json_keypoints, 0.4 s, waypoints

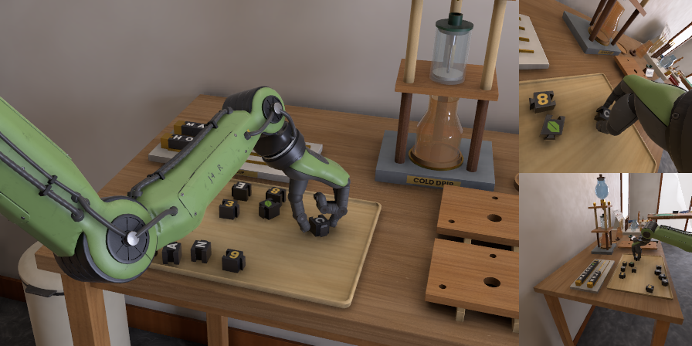R 556 -422 23, -5 -5 -100, 72 -69 0, 16, tips 15 25 124, 15 69 125, 6 43 71, -10 40 65. Base. Camera -245 -778 596, 76 44 -49, 50 -87 0
{"arm": {"points": [561.6, -416.5, 142.7, 542.8, -409.7, 23.0, 569.1, -435.0, 23.0], "thumb": [15.0, 25.0, 124.2], "index": [15.3, 69.5, 125.1], "middle": [6.4, 43.4, 70.8], "ring": [-9.9, 40.5, 64.9]}, "base": [0.0, 0.0, 0.000]}

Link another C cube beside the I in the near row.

{"arm": {"points": [570.2, -401.4, 144.1, 543.9, -406.4, 25.6, 574.9, -427.5, 25.6], "thumb": [15.2, 24.6, 124.2], "index": [15.3, 69.3, 125.7], "middle": [6.4, 43.3, 74.0], "ring": [-9.9, 40.6, 65.6]}, "base": [-0.1, 0.0, 0.000]}
